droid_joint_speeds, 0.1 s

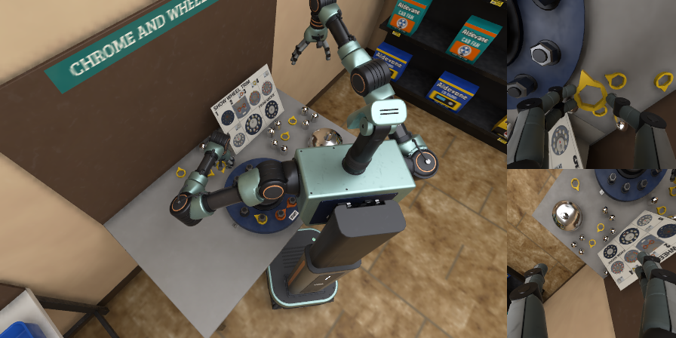R joints 111 -21 4 8 -114 -67, 622 -10 504, 0 0 -100, 0 100 0, 126, tips 0 -75 146, 12 74 147, -12 74 147. L joints -14 64 122 54 -87 -68, 383 415 120, 11 7 -99, 11 99 8, 42, tips 0 30 145, 12 -29 146, -12 -29 146. Torso joints 758. Base. Camera -331 344 1292, 50 -6 -87, -12 -99 0

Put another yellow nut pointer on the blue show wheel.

[0.02, 0.00, -0.03, 0.01, 0.02, 0.00, 0.00, 0.000, 0.000, 0.000, 0.000, 0.000, 0.000, 0.000, 0.000, 0.000, -0.03, -0.52, 0.44, -0.21, -0.60, -0.82, 0.79, 0.000, 0.000, 0.000, 0.000, 0.000, 0.000, 0.000, 0.000, 0.000, 0.000, 0.000, 0.000, 0.00]
